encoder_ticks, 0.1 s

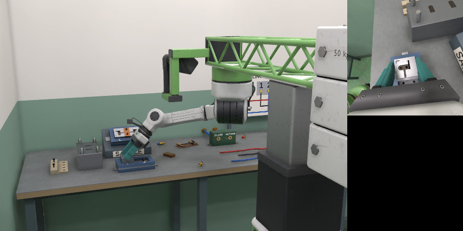R joints 29 79 -102 90 -75 42 -40, 791 309 888, 0 68 -74, 100 0 0, 56. Torso joints 379. Base. Camera -884 575 1455, 93 -28 -22, -29 -96 -1
2378,2942,889,3074,1193,2528,1589,56,379,0,0,2048

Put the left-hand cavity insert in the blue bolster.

2379,2935,886,3071,1192,2526,1583,40,379,0,0,2048
